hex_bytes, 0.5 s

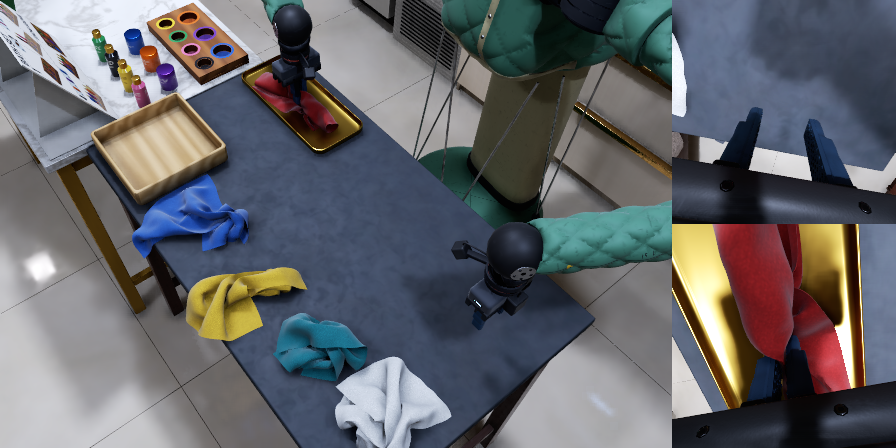R -89 1078 1167, 3 100 -4, -79 0 -61, 7. L 276 998 519, 0 100 0, 79 0 62, 42. Base. Camera 1104, 0 81 58, 100 0 0

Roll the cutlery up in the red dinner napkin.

80080A82B8007857EAF1E8008008008008008009E8800800800
